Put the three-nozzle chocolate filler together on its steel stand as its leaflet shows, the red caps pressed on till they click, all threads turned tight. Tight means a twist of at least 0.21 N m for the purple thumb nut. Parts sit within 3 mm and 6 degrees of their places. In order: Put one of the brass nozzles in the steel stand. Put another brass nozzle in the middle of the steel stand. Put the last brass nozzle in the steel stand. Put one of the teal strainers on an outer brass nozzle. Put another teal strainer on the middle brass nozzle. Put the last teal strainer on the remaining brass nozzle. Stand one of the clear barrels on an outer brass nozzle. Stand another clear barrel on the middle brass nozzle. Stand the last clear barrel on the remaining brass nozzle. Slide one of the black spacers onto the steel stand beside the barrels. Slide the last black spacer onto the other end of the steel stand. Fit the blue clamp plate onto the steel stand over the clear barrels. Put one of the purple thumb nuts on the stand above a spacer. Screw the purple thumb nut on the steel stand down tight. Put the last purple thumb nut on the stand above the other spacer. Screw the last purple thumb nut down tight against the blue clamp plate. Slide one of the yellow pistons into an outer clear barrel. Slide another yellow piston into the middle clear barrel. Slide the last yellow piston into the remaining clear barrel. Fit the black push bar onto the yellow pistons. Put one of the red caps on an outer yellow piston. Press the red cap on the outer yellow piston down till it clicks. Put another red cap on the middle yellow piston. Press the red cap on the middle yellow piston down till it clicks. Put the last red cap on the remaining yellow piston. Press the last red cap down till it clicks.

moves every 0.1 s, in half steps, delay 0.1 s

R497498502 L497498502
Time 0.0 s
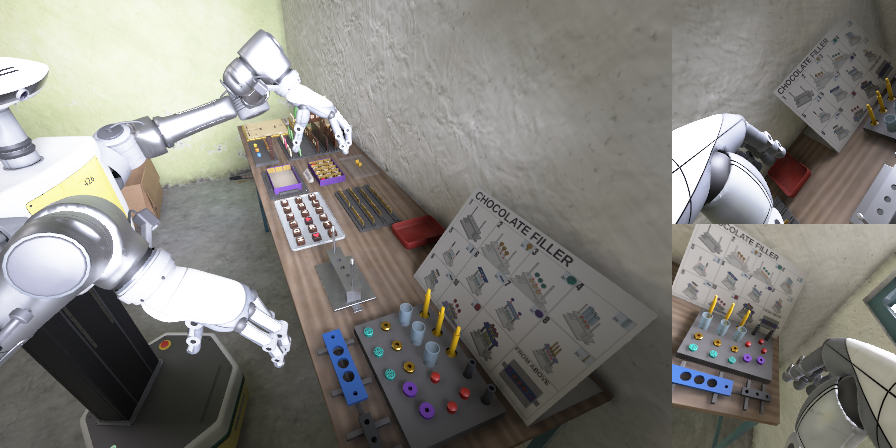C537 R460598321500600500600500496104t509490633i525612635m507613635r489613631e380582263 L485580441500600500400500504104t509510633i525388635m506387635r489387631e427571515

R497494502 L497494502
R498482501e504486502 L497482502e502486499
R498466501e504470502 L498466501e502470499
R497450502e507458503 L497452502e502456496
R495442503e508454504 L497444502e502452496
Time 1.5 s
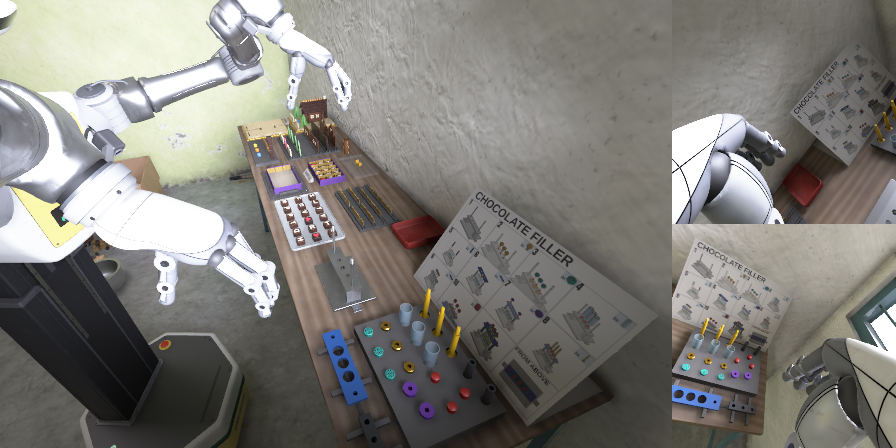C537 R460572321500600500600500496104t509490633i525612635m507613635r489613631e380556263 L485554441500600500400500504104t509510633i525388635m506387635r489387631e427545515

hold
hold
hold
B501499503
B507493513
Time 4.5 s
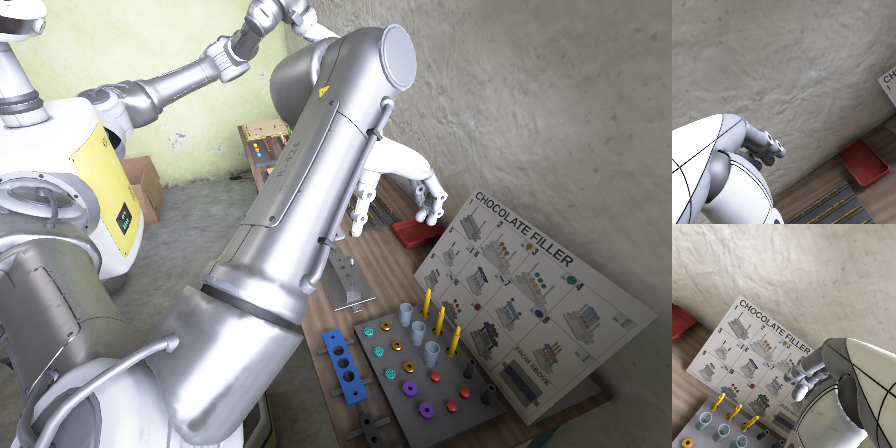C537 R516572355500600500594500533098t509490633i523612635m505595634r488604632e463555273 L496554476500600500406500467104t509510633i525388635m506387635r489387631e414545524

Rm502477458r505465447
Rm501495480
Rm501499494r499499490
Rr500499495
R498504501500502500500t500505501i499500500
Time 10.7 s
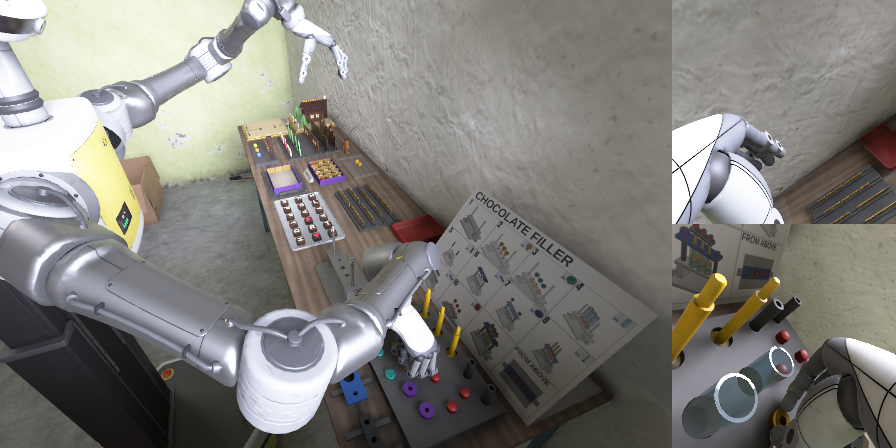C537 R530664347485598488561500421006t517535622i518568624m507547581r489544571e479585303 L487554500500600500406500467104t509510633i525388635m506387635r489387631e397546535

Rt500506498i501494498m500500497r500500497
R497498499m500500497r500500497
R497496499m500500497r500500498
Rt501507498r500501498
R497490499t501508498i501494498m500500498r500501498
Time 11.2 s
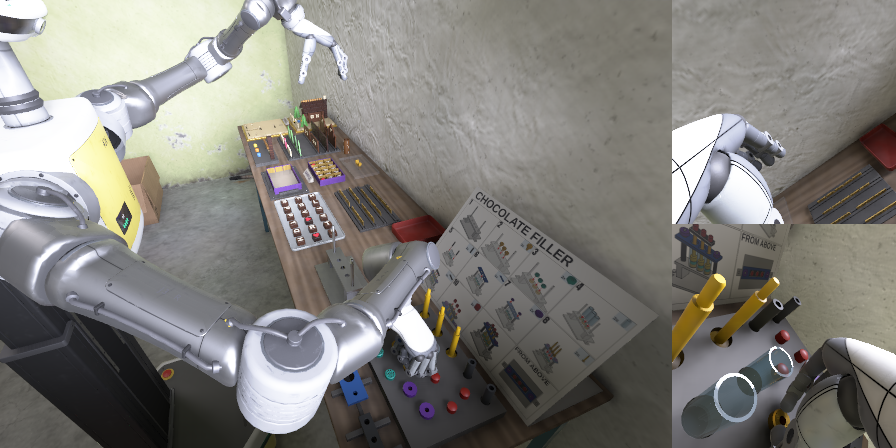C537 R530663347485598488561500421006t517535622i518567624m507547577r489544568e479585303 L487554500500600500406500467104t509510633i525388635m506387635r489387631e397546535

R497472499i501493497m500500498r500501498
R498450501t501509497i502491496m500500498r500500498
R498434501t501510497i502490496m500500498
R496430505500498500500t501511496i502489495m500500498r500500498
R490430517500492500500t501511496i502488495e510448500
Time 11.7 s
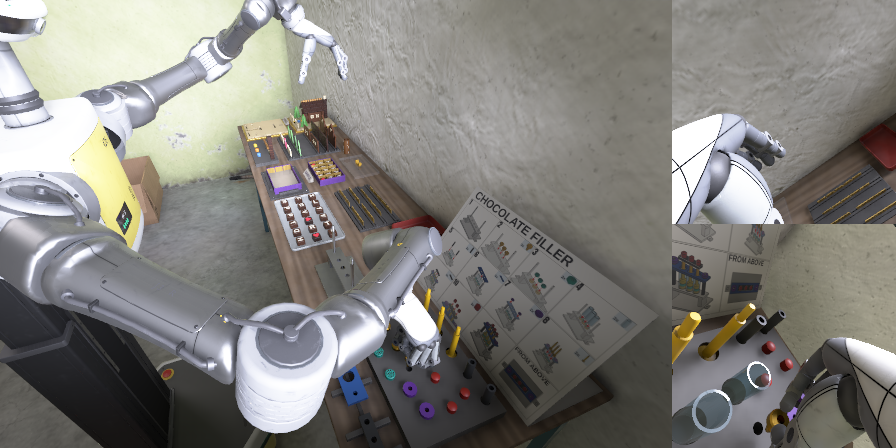C537 R530655348485598488561500421005t517536623i519567624m507547574r489545565e480580301 L487554500500600500406500467104t509510633i525388635m506387635r489387631e397546535

R480434535500482500500t501512495i502487494m500501498e513448513
R470430555500474500500t501513495r500501499e515440519
R461428568500468500500t501514495i502486493m500501498r500501498e515444526
R458426573500464500500t501514495i502485493e514450527
R457430575500464500500t501515494i502484492m500500498e515448533
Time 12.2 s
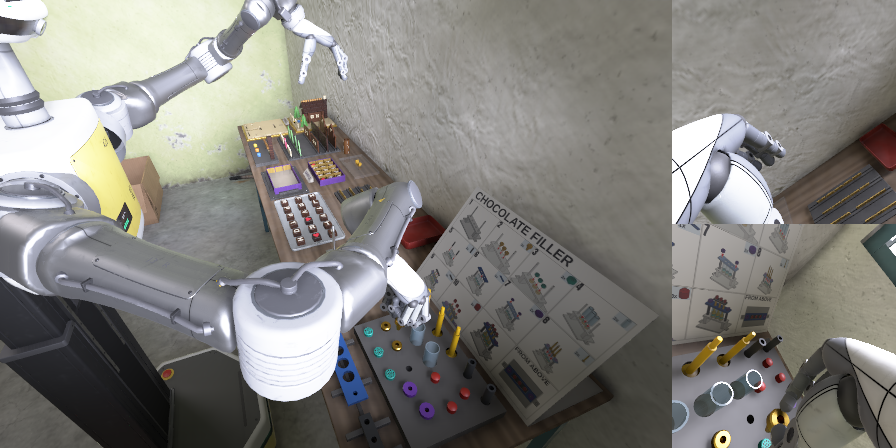C537 R524636359489598486576499435006t517536623i519567624m507548571r489546563e482566303 L487554500500600500406500467104t509510633i525388635m506387635r489387631e397547535

R458436577500464500500t502516494r500500499e513450537 Le503500498
R458442577500462500500t501517494i503483492m500500498r500501499e513462540
R457450575500462500500t501517494e510474536
R457454575502464499500t501517494r500501499
R456466574502464499500t501516493
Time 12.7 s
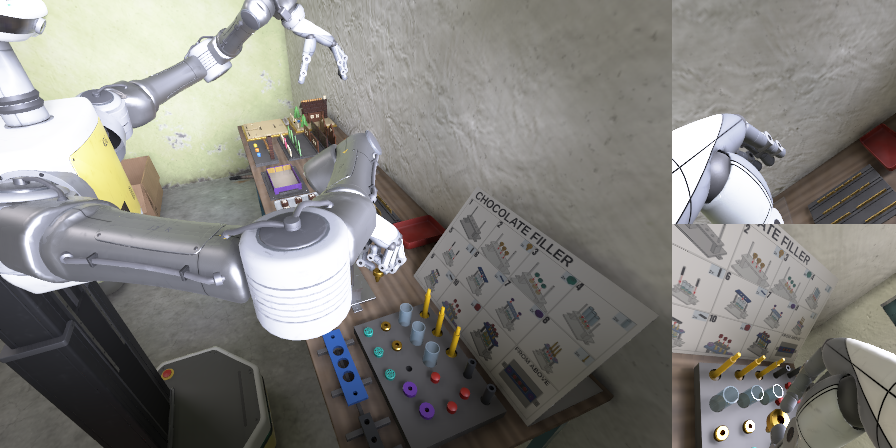C537 R514621379495598483593498463006t517536623i518567624m507548568r489547561e485555311 L487554500500600500406500467104t509510633i525388635m506387635r489387631e397546535

R459472574502462499500t501516493
R457488575503462501500t501516493
R458502573502464499500t501516493
R462524565500468500500t501516493
R466544560500470500500t501516493
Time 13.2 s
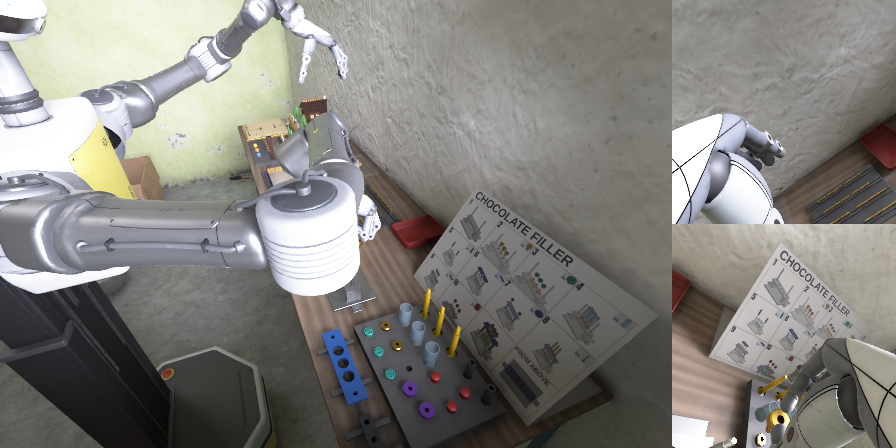C537 R504618398502598483600497495006t517536623i518567625m507548568r489547560e488552322 L487554500500600500406500467104t509510633i525388635m506387635r489387631e396546535

R472570548503476501500t501516494
R478588535502480499500t501516494
R486596519502488499500t501516494
R492590510502494499500t501516494
R495572503t501516494i503483491
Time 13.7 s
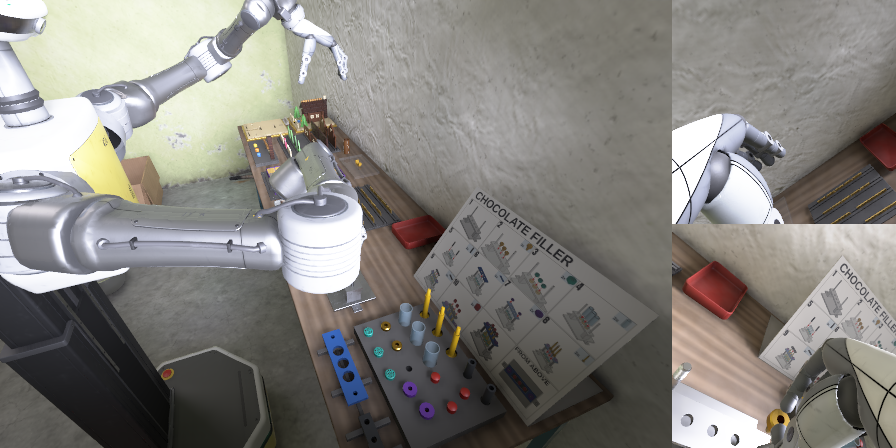C537 R499638409505598483599497512006t517536623i518567625m507548568r489547560e489563331 L487554500500600500406500467104t509510633i525388635m506387635r489387631e396546535

R496552498t501516494
R498528497t501516493
Rt501516493
Rt501516493
Rt501516494
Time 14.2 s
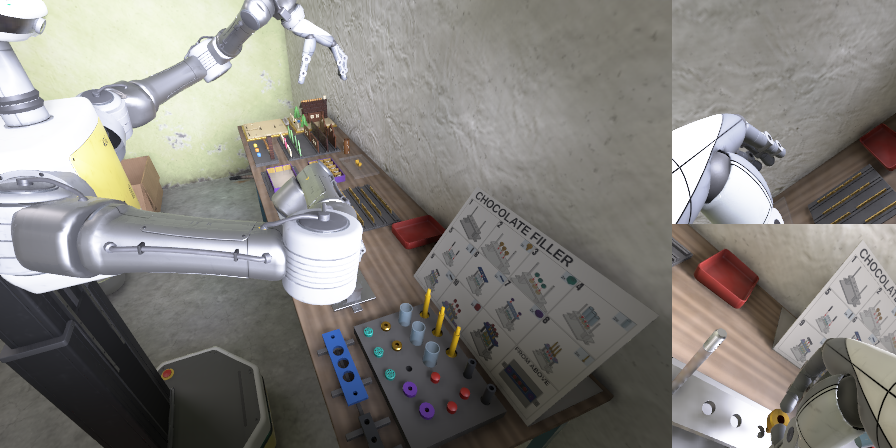C537 R499647409505599484599497513006t517536623i518567625m507548568r489547560e489570333 L487554500500600500406500467104t509510633i525388635m506387635r489387631e396546535

Rt501516494
Rt501516494
R498496497t501516494
Rt501516494
Rt501516494
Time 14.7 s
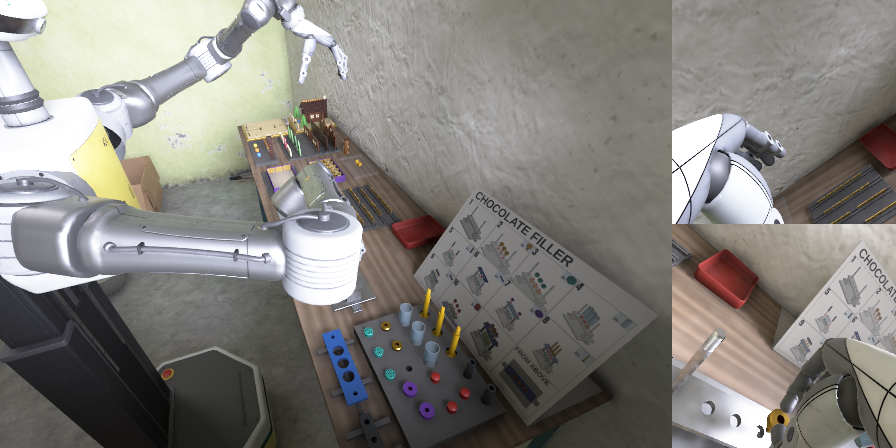C537 R499647409505599484599497512006t517536623i518567625m507548568r489547560e489570333 L487554500500600500406500467104t509510633i525388635m506387635r489387631e396546535

Rt501516493
Rt501516493
Rt501516493
R498500497t501516494
R496504498500498500500t501516494
R497506499t501516494
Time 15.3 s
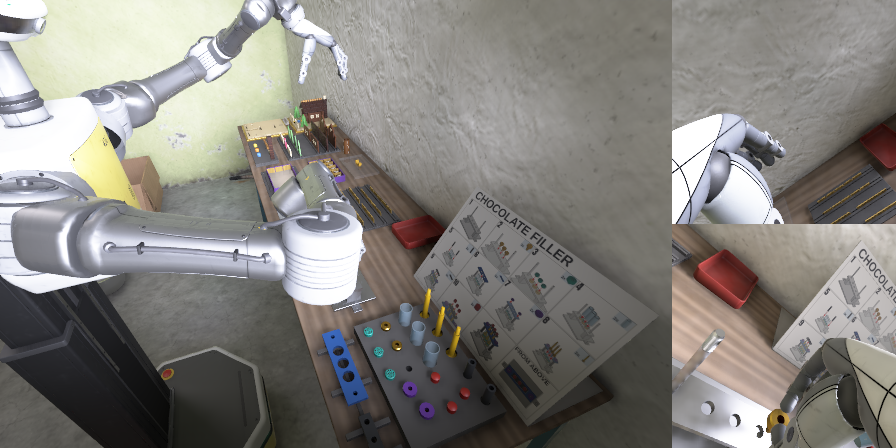C537 R499647409505599484599497512006t517536623i518567625m507548568r489547560e489570333 L487554500500600500406500467104t509510633i525388635m506387635r489387631e396546535

R497506499t501516494
R497508499t501516494
R497510499t501516494
R499512498t501516494
R499514498t501516494e497520499
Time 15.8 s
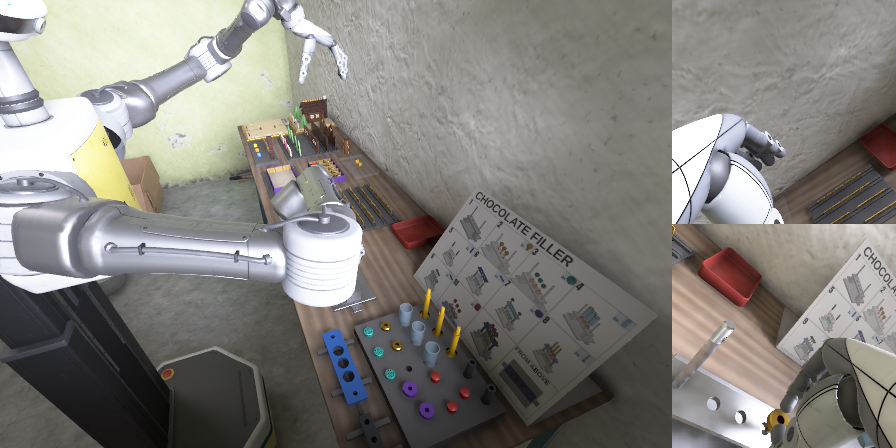C537 R498650409505599484599497513006t517536623i518567625m507548568r489547560e489571333 L487554500500600500406500467104t509510633i525388635m506387635r489387631e396546535

R499518498t501516493
R499516498t501516493
R499514498t501516493
R499508498t500516494
R496504498t500516494
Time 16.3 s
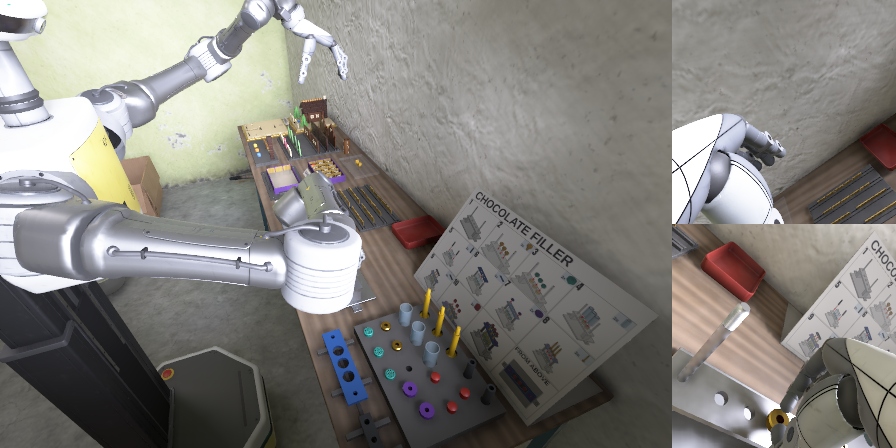C537 R498654409505598484599497513005t517536623i518567624m507548568r489547560e488575333 L487554500500600500406500467104t509510633i525388635m506387635r489387631e396546535

R497504499t500516494
Rt500516494
Rt500516494
Rt500516494
R497500499t500516494
R497494499t500516494
R497486499t500516494
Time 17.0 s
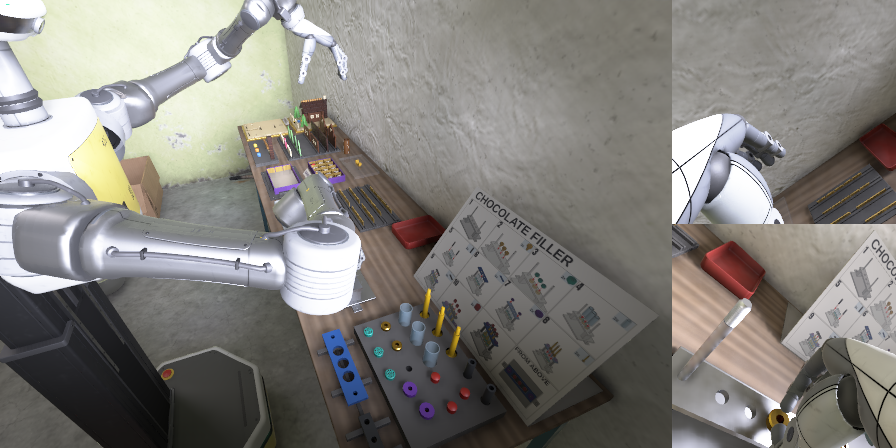C537 R498654409505599484599497513005t517536623i518567624m507548568r489547560e488575333 L487554500500600500406500467104t509510633i525388635m506387635r489387631e397546535

R497476499t500516494
R498472497t500516494
R498474497t500516494
R499480498t500516494
R499484498t500516494
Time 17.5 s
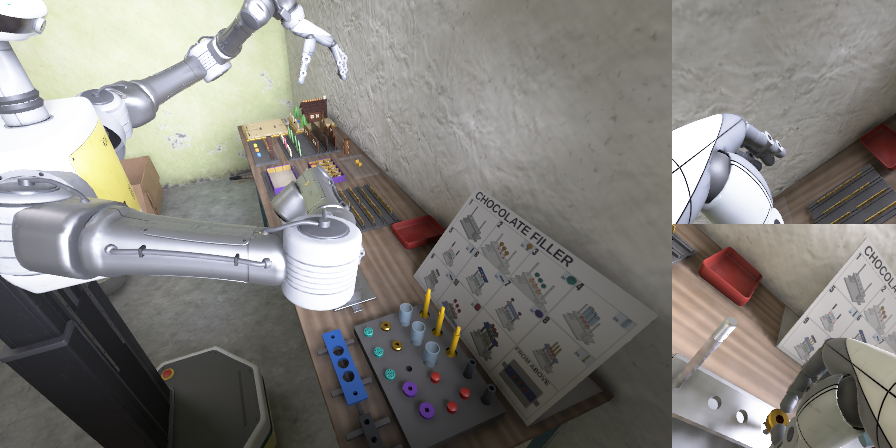C537 R498650409505599484599497513005t517536623i518567624m507548568r489547560e489572333 L486554501500600500406500467104t509510633i525388635m506387635r489387631e396546535

R499490498t500516494
Rt500516494
Rt500516493
Rt500516493
Rt500516493
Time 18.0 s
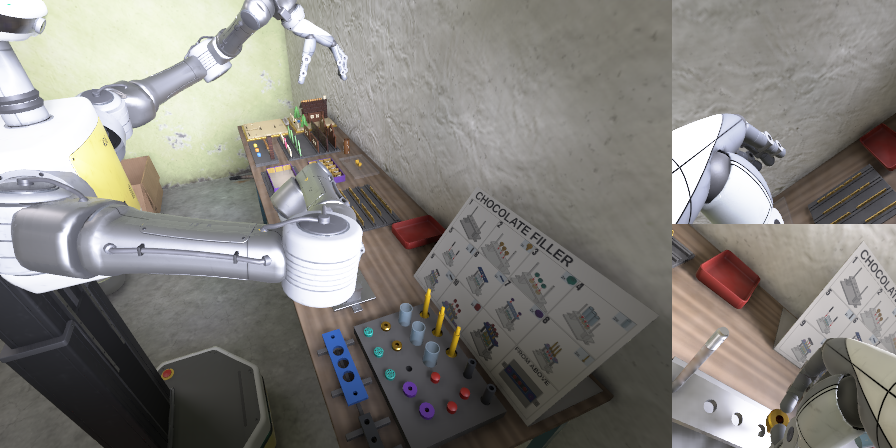C537 R498647409505599484599497513005t517536623i518567624m507548568r489547560e489571333 L487554500500600500406500467104t509510633i525388635m506387635r489387631e396546535

R499498496506500501500t500516494
R498498494517500503500t500516494
R500496490525500505500t500516494
R500496490529500507500t500516494
R499498488529500507500t500516494
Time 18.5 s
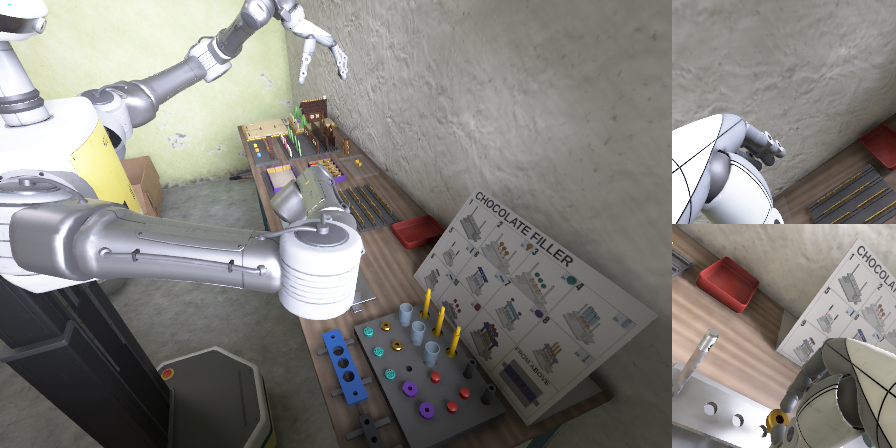C537 R498647409504600493599497513005t517536623i518567624m507548568r489547560e488571327 L487554501500600500406500467104t509510633i525388635m506387635r489387631e396546535

R498500487528502505500t500516494
R499504484523502506500t500516493
Rt501516493
Rt501516493
Rt501516493
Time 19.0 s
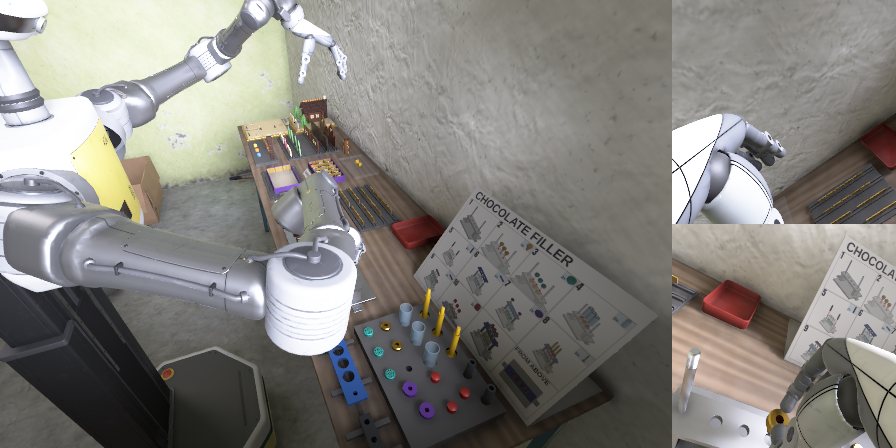C537 R498646410500599511599499514005t517536623i518567624m507548568r489547560e486572317 L486554501500600500406500467104t509510633i525388635m506387635r489387631e396546535

Rt501516493
R501514480506504501500t501516493
R500520476508504502500t501516494
R500526471510504500500t501516494
R502532467t501516494
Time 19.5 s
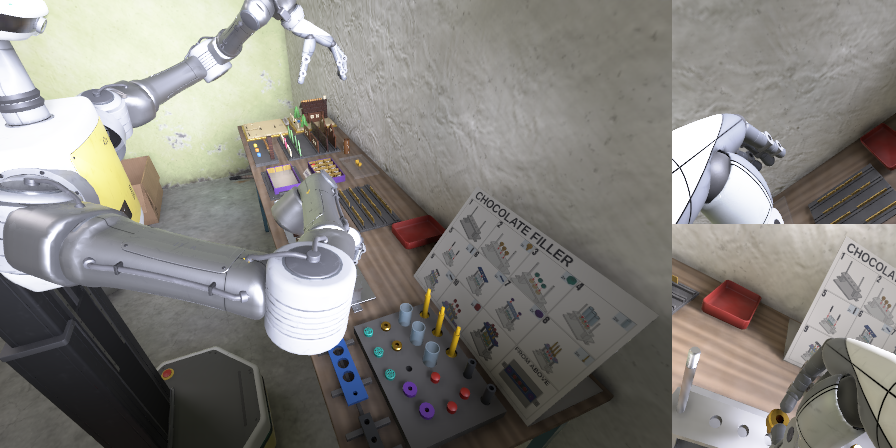C537 R498646410501599511599498515005t517536623i518567624m507548568r489547559e486572316 L486554501500600500406500467104t509510633i525388635m506387635r489387631e397546535

R501538466509506503500t501516493
R501542466t501516493
R501548466t501516493
R499556467t501516493
R499558467t501516494
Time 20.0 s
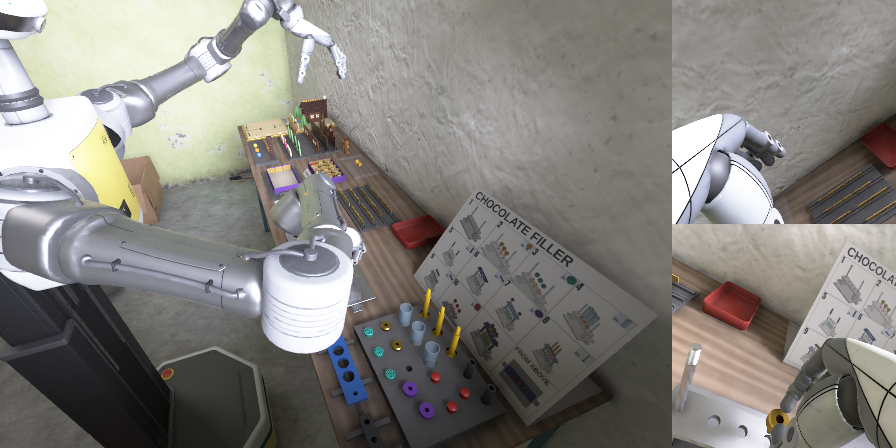C537 R499647410503600509599496516005t517536623i518567624m507548568r489547558e486573316 L486554502500600500406500467104t509510633i525388635m506387635r489387631e397546535

R503536469t501516494
R502538467t501517494i503484492
R502540467t501517495
R502538467t502517495
Rt502517494
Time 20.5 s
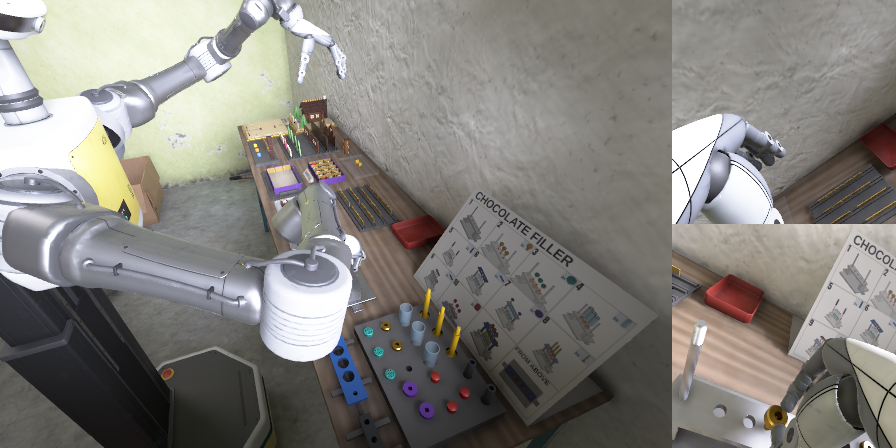C537 R498652410502599511599496515005t517535622i519566622m507548568r489547559e486576316 L486554501500600500406500467104t509510633i525388635m506387635r489387631e397546535

Rt501511496i502491497
Rt500509497i501492498
Rt500509497
Rt500510496i501491496
Rt501511496i502490496
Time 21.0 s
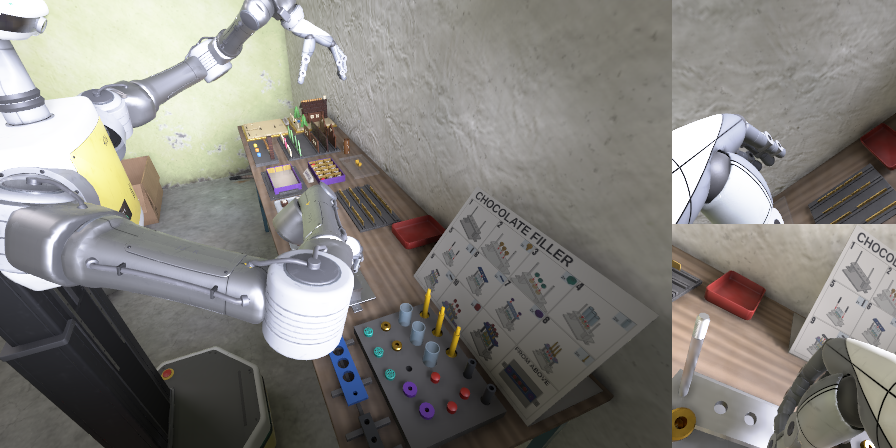C537 R498653410502600509599497516000t519545620i520556620m507548568r489547559e486576317 L486554501500600500406500467104t509510633i525388635m506387635r489387631e397546535

R501500494500500500500t501511496
Rt501512496
Rt502512495i501490495
Ri501490494
Rt502511494
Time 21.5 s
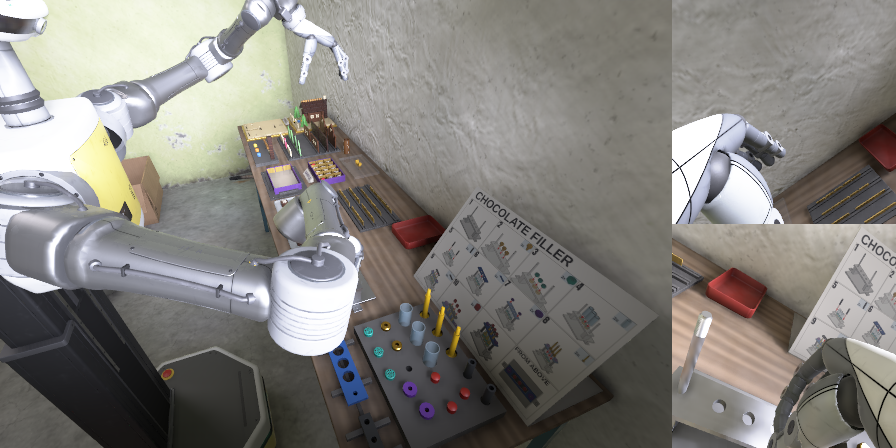C537 R499653409502600506598497517000t519546621i522556622m507548568r489547560e486576319 L487554500500600500406500467104t509510633i525388635m506387635r489387631e397546534

Rt502509495i499492495m500501499r500500499
Rt500503498i494500499m500501497r500501498
R499498491501502502500t500500499i495503501m500500498
R497486495490506500500t499493500i497507501m500498503r500499502
R493474500477508499500t497484501i498515502m500496508r500498505
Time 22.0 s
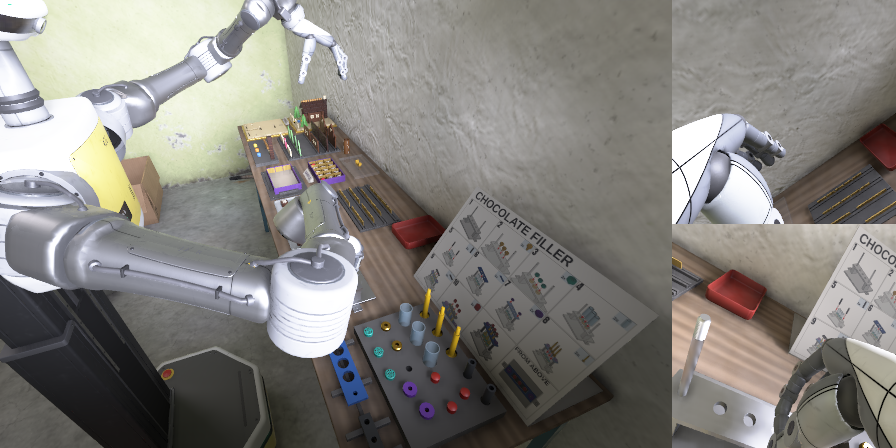C537 R499653410501600507599498517000t519545621i522557622m507549566r489548559e486576319 L487554501500600500406500467104t509510633i525388635m506387635r489387631e397546535

R488466503472508498500t496480502i497520502m499499513r500497508
R477466506476506500500i497515501r500498507
R457468505486502500500t499493500i498507500r500499507
R438466506t500499500i499501500m500500502r500499505
R420466511500500500500i499499500
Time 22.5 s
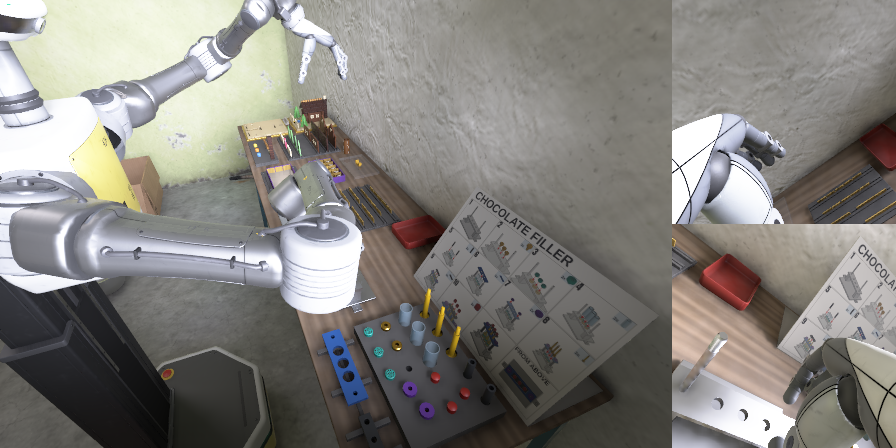C537 R494645410502599488599500512022t515525622i518577623m506547579r489544568e489570331 L487554500500600500406500467104t509510633i525388635m506387635r489387631e397546535

R411472522506500501500t500501500
R413484540514496503500i500499500
R426494548519494504500t500501500i500499500
R443500541519496504500
R462502529515498504500t500501500i500499500
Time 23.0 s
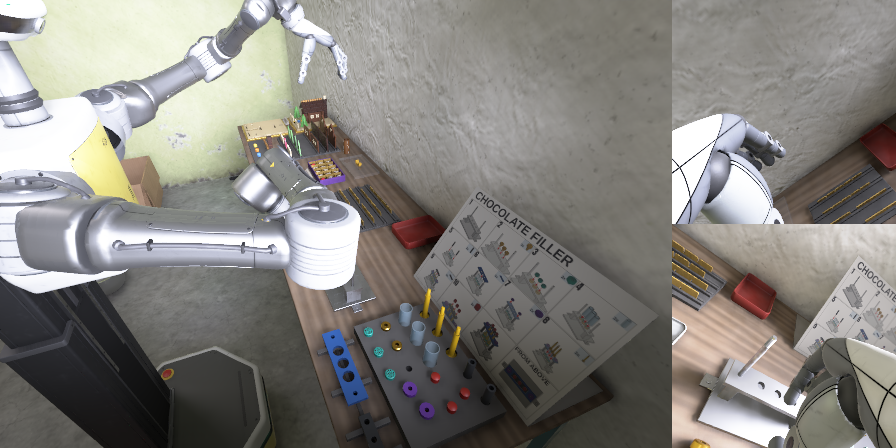C537 R474640418501600496599499514020t516525622i517576623m507547580r489543571e489572342 L486554501500600500406500467104t509510633i525388635m506387635r489387631e396546535

R479500515508498502500i500499500
hold
hold
hold
R499498498497512502500e500496514
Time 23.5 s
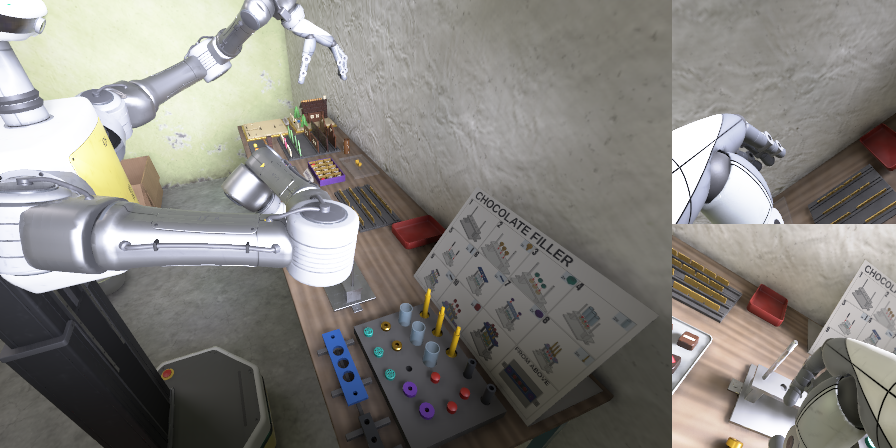C537 R469640423500600503599499515018t516526622i517575623m507547580r489543571e489574345 L487554500500600500406500467104t509510633i525388635m506387635r489387631e396546535

R500498500493524505500e499484534
R499502503490532507500e498476547
R499506503490534507500e495478549
R498510501490536507500e494482548
R498512501490534507500e493482546
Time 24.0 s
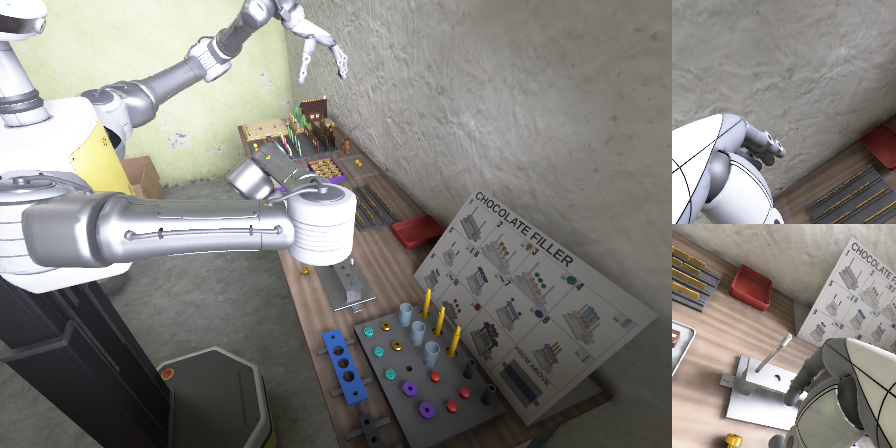C537 R469641423496600499600504499018t516526622i517575623m507547580r489543571e488570353 L487554501500600500406500467104t509510633i525388635m506387635r489387631e396546535

R500514500489534505500t500501500i500499500e493482543
R500514500489534505500e491488543
R500516500490536507500e489488541
R500516500490536507500e490492536
R501516502490534507500e491492533
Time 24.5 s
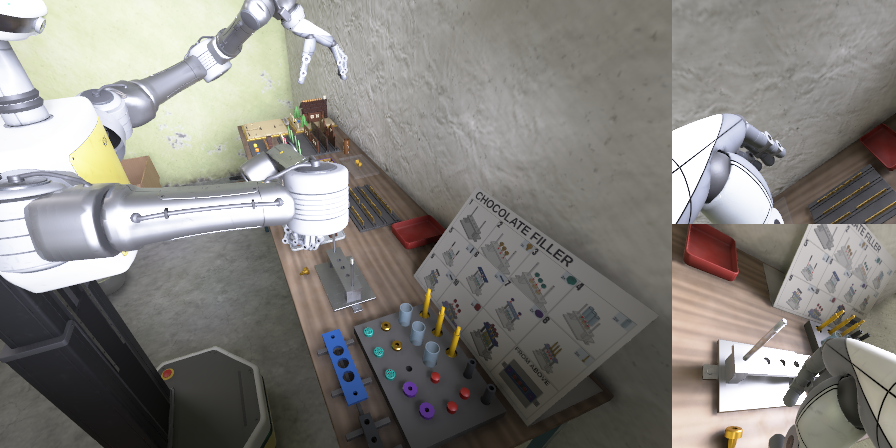C537 R469645423488599491593508464017t516527622i517574623m507547580r489543571e486566364 L487554501500600500406500467104t509510633i525388635m506387635r489387631e396546535

R500516500490534507500e489494534
R500518500490534507500e490494531
R500518500490534507500e488496532
R500520500490534507500e489502530
R500520500490534507500e487504531
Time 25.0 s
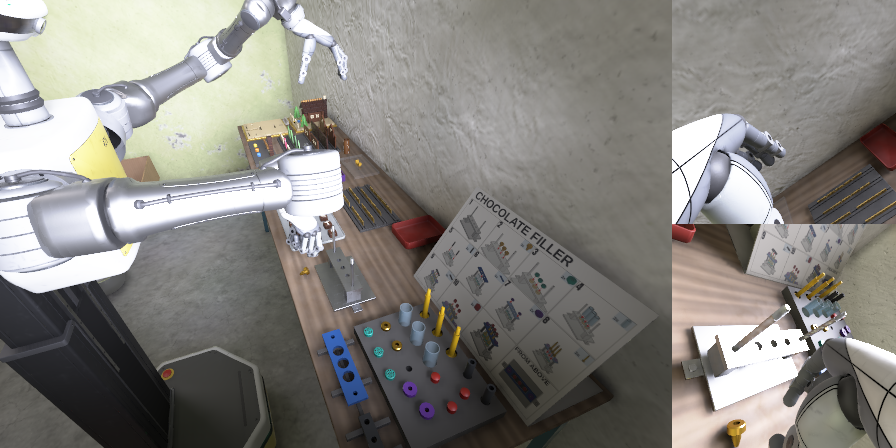C537 R469650424479597487577508437017t516527622i517574623m507547580r489543571e484564372 L487554501500600500406500467104t509510633i525388635m506387635r489387631e397546535

R500520500492534506500e487504531
R500520500492536506500e488506528
R500522500490534507500e489520520
R502522499490534507500e490524517
R501524497490534507500e490526517
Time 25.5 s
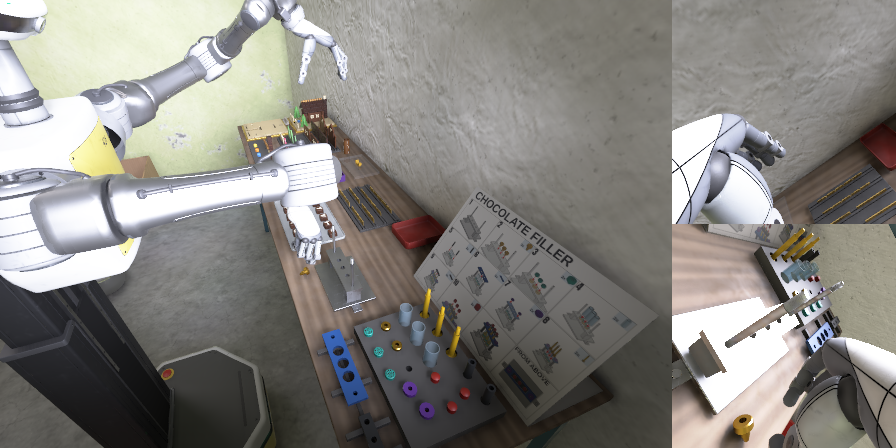C537 R469655425470594487553505416017t516527622i517574623m507547580r489543571e481566379 L486554501500600500406500467104t509510633i525388635m506387635r489387631e396546535

R501526497492534506500e490532517
R499528498492530506500e489538512
R499528498493526505500
R499518498497516502500
hold
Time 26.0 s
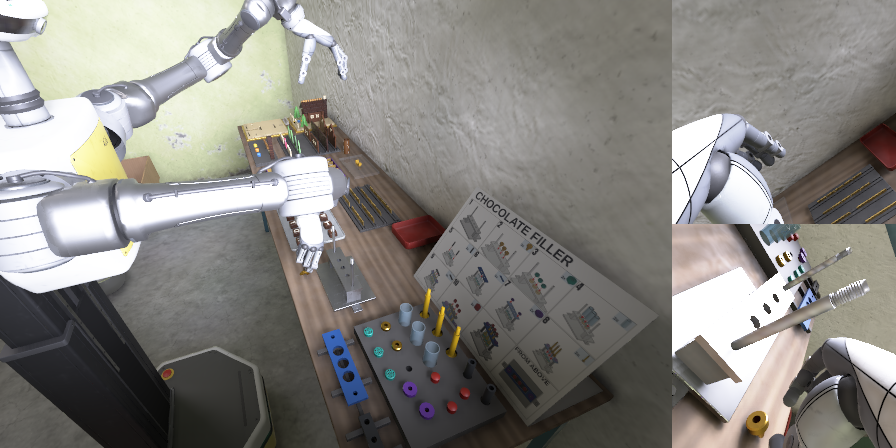C537 R469662425461591489528500404017t516527622i517574623m507547580r489543571e479574382 L487554501500600500406500467104t509510633i525388635m506387635r489387631e397546535

hold
R498498497
hold
R499504498
R501512497
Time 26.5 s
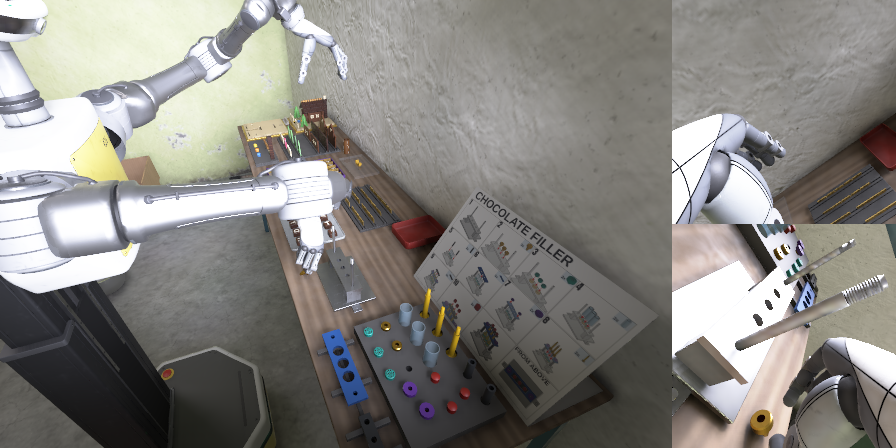C537 R469663425461591490525500403017t516527622i517574623m507547580r489543571e479575382 L486554501500600500406500467104t509510633i525388635m506387635r489387631e397546535

R501518497
R499520498498500501500
R499520498
R499518498
R499514498
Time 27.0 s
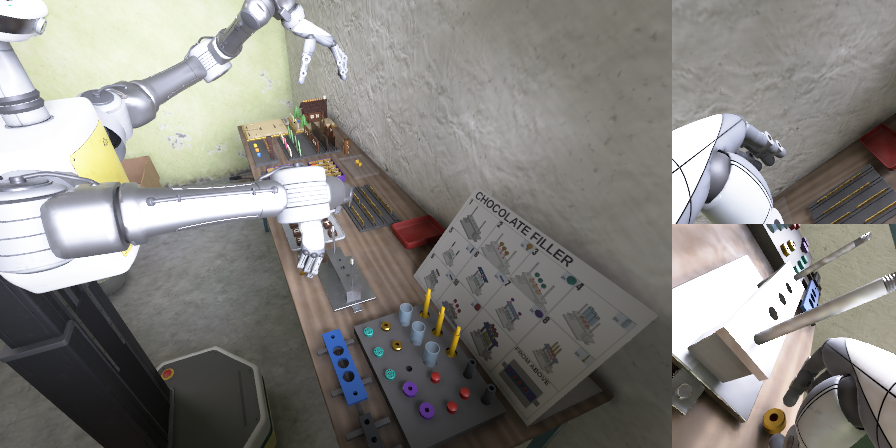C537 R469668425460591489525499403017t516527622i517574623m507547580r489543571e477578383 L487554501500600500406500467104t509510633i525388635m506387635r489387631e397546535

R499508498
hold
hold
Rt500502500i500498500
Rt501505500i501495500
hold
